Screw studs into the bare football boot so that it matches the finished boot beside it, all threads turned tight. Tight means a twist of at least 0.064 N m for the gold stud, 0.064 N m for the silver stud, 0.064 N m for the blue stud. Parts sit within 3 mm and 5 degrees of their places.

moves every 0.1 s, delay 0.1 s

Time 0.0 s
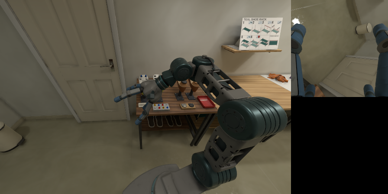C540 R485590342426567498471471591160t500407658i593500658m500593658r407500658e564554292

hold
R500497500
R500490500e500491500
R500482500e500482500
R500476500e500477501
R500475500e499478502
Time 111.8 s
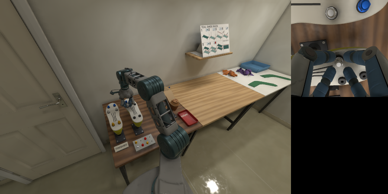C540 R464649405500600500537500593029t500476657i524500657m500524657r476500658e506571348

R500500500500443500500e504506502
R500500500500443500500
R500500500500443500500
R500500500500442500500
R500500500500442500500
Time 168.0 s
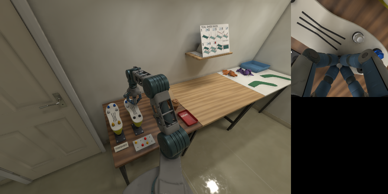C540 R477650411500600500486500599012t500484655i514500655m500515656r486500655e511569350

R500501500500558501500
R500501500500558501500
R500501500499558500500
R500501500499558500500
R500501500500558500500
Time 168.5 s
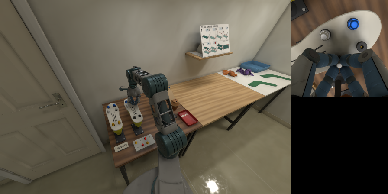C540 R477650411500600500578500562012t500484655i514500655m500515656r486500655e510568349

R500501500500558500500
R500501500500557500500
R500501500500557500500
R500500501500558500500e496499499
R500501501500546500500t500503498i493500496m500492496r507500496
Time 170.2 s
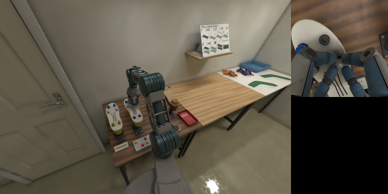C540 R477650411499600500579500438020t500480656i518500655m500519655r482500655e507566348

R500500500501443500500m500503502r496500502
R500500500501442500500t500498501i503500501
R500500500500442500500e507504503
R501500500500443500500m500501500
R501500500500443500500
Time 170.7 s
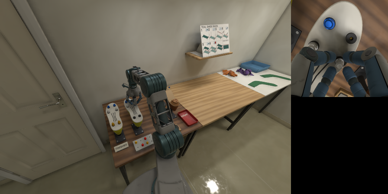C540 R477650411500600500594500534026t500477658i523500657m500523657r478500657e509567349

R500499500500442500500
R500500500500442500500
R500500500500443500500
R500500500500443500500
R499500500500442500500
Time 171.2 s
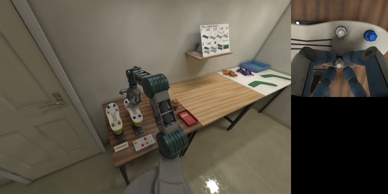C540 R477650411500600500520500598027t500477658i523500657m500523657r478500657e511568349

R500500500500442500500
R501500500500443500500e505505502
R500500500500443500500
R500500500500442500500
R499500500500442500500
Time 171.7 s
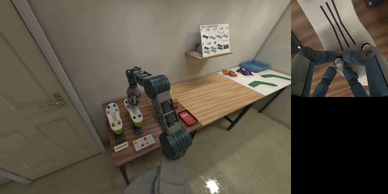C540 R477651411500600500426500567027t500477658i523500657m500523657r478500657e513570350

R500500500501442500500
R501500500501443500500
R500500500500443500500
R500500500500442500500t500501500
R500500500500442500500t500504498i495500498m500494498r505500498e504506501
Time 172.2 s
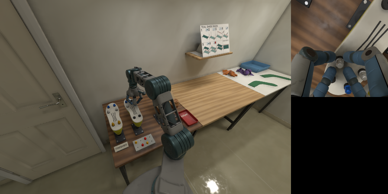C540 R477650411500600500405500470027t500477658i523500657m500523657r477500657e514571351

R500500500500443500500t500502500i498500500m500497500r502500500
R500500500501443500500t500504499i494500498m500494498r506500498
R500500500501442500500t500507497i489500495m500489495r511500495
R500499499500442500500t500501499i498500499m500498499r502500499
R500500500500446500500t500502502i499500503m500504502r500500503
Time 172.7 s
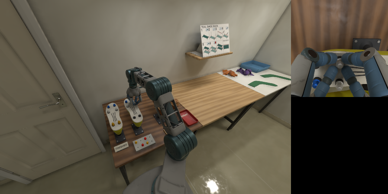C540 R477650411500600500477500403016t500482656i517500655m500517656r484500655e515573351

R500500501500464500500t500500501i500500501m500499500r500500501
R500500500500484500500t500505497i492500496m500491496r508500496
R500500500500495500500t500508494i486500491m500484492r514500491
R500500500500502500500t500505497i489500494m500489495r511500494
R500499500501522500500
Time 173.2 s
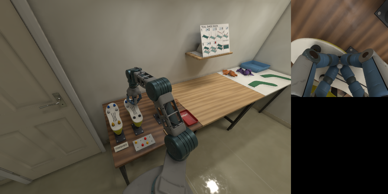C540 R477651411500600500531500405011t500485655i516500655m500515655r484500655e515574351

R500499500500544500500m500490495
R500499500500555500500t500505498i489500494m500489494r511500494e500499500
R500499500500558500500t500506497i488500493m500488493r512500493
R500499500500558500500
R500499500500558500500t500505497
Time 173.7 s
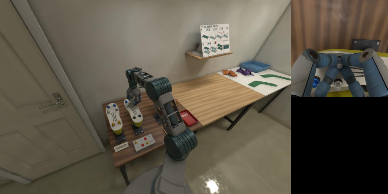C540 R477651411500600500461500408010t500485655i516500655m500515655r485500655e515573351

R500499500500558500500
R500499500500558500500
R500499500500558500500
R500499500500558500500e499499500
R500499500500558500500
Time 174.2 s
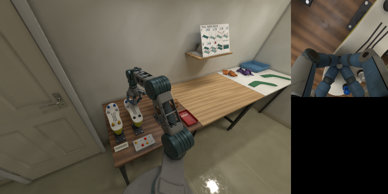C540 R477651411500600500401500487010t500485655i516500655m500515655r485500655e514571350

R500499500499558500500
R500499501499558500500
R500499500500558500500
R500499500501558500500
R500499500500558500500
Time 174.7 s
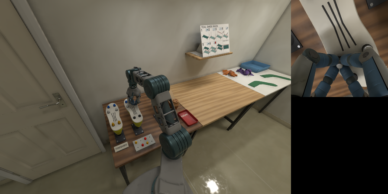C540 R477651411500600500439500579010t500485655i515500655m500515655r485500655e512570350

R500499500500557500500
R500499500500557500500e499499500
R500499500500558500500
R500499500500558501500
R500499500500558500500
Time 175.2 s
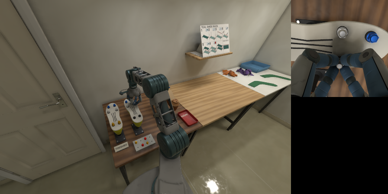C540 R477651411500600500537500593010t500485655i515500655m500515655r485500655e511569350

R500499500500558500500
R500499500500558500500
R500499500500558500500
R500499500500558500500
R500499500500558500500
